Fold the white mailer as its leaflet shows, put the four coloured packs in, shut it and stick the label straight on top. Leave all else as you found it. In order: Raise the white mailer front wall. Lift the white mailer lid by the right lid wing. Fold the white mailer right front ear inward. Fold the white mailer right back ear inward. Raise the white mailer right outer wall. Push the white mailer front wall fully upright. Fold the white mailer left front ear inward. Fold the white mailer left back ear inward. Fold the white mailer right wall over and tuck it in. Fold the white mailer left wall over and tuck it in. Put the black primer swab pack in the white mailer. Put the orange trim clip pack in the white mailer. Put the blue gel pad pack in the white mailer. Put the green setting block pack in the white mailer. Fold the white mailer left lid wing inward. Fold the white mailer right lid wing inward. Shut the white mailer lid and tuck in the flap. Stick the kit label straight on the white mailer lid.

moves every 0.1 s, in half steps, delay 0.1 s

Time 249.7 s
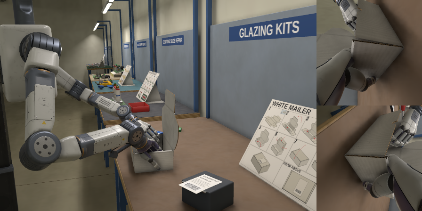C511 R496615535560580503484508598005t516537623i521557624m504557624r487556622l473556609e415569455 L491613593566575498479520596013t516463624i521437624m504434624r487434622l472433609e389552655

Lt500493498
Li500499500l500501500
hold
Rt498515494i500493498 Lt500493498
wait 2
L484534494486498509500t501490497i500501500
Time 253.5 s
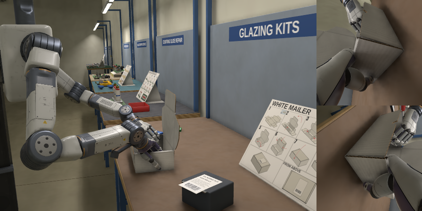C511 R496615535560580503483508598005t515536623i520556624m504556624r487555622l473556609e415569455 L490614593561579491479527594004t511460623i519443624m503439625r487435622l471430609e388555653

L483538492t508470484i501511495m501506497r501506498l501503500
L483540492t508474487i501509496m501505497r501505498
Lt508476489i501508497m501505498
Lt507478490i500506497m500504498l501503499
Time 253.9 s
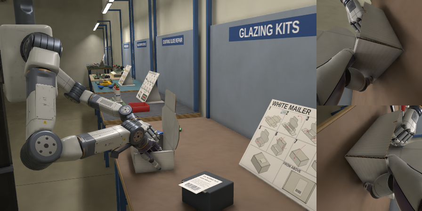C511 R496615535560580503483508598005t515536623i520556624m504556624r487555622l473556609e415569455 L490614593560579491478527594004t510460622i521443623m504439624r487435622l471430610e388555653

Lt507480492i500506498r501504499
Lt507481492i500505498l501502500
Lt507482493m501503499l501502500
Rt499516495 Li499504498
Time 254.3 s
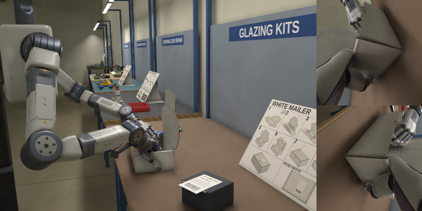C511 R496615535560580503483508598005t515536623i520556624m504556624r487555622l473556609e415569455 L489614593560579491478527594004t510460622i521443623m504439624r488435622l472429609e388555653

hold
Lt507483494
Lt507485495i500503499m500502499r500503499
Lt507488496i500501500
L484538494t507491497m500501499l501501500
L484540494t507492498i500499500r500502499
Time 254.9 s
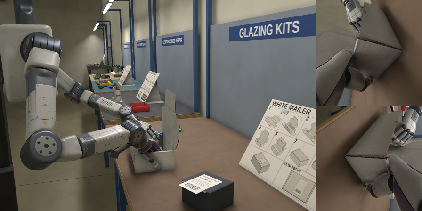C511 R496615535560580503483509598005t515537624i520556624m504556624r487555622l473556609e415569455 L489614593560579491478527594005t509460622i520442623m505438624r488435622l472429609e388555653

Lt506493499m499500500
L483542492t506494499i500499500
Lt506494499i500499501
L481544493t506495499r500501500
hold
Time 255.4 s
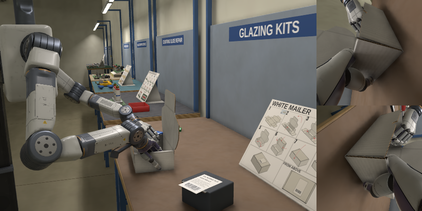C511 R496615535560580503483509598005t515537624i520556624m504556624r487555622l473556609e415569455 L489614593560580490478528594007t510462623i520441624m504438624r487435622l472429609e388555653

Li500499500m501500500
L482544495
hold
hold
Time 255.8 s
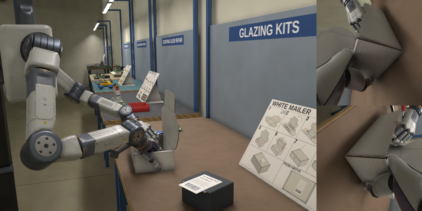C511 R496615535560580503483509598005t515537624i520556624m504556624r487555622l473556609e415569455 L489614593560580490478528594009t510462623i520439624m504438624r487435622l472430609e388555653

Lt505496499m500499500
Lt505502500i501497500m500498500r500500499
Lt505508501i501495501m500496501r500498500
Lt504510501i500495501l500501500
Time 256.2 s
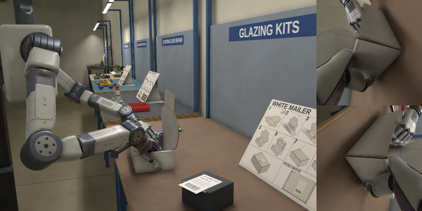C511 R496615535560580503483509598005t515537624i520556624m504556624r487555622l473556609e415569455 L489614593559580490479527594012t513464624i521438624m504437625r487435621l472430609e388555653

Lt502509501i500497501
L483542497t500505500
Rt500515494 Lt500501500
hold
L488530499
